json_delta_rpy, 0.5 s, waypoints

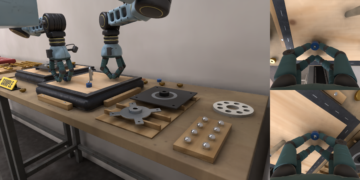R 408 -104 70, 0 1 -100, 50 -87 0, 15, tips 19 -15 131, 19 16 130, -19 6 128, -19 -7 127. L 263 48 70, 0 0 -100, 0 -100 0, 16, tips 19 16 130, 19 -16 130, -19 -6 128, -19 6 127. Base. Camera -182 -669 255, 76 58 -30, 60 -80 -3

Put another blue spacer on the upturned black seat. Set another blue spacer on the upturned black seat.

{"right": {"position": {"x": 0.0, "y": 0.7, "z": -5.9}, "rotation": {"roll": 0.1, "pitch": -0.1, "yaw": 0.1}, "grip": 0.00, "thumb": {"thumb_x": -0.1, "thumb_y": 9.7, "thumb_z": -3.4}, "index": {"index_x": 0.0, "index_y": -17.1, "index_z": -7.3}, "middle": {"middle_x": 0.0, "middle_y": -5.8, "middle_z": -2.5}, "ring": {"ring_x": 0.0, "ring_y": 5.9, "ring_z": -2.6}}, "left": {"position": {"x": -0.8, "y": -0.5, "z": -6.8}, "grip": 0.01, "thumb": {"thumb_x": 0.1, "thumb_y": -9.8, "thumb_z": -3.5}, "index": {"index_x": 0.0, "index_y": 15.2, "index_z": -5.8}, "middle": {"middle_x": 0.0, "middle_y": 4.5, "middle_z": -1.9}, "ring": {"ring_x": 0.0, "ring_y": -4.5, "ring_z": -1.9}}, "base": {"forward": 0.0, "left": -0.1, "turn_left": 0.0}}
